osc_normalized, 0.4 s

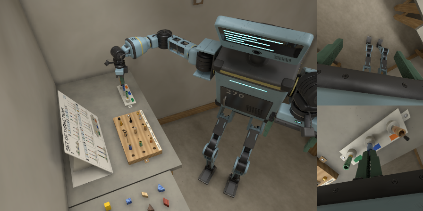R 216 -735 119, 0 0 -100, -85 -53 0, 4. L 484 193 413, 0 0 -100, 0 -100 0, 110. Base. Camera 1069 91 988, -61 -40 -68, -53 85 -2

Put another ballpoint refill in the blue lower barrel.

[0.000, 0.000, -0.031, 0.000, 0.000, 0.000, 1.00, 0.000, 0.000, 0.000, 0.000, 0.000, 0.000, -1.00, 0.000, 0.000, 0.000]
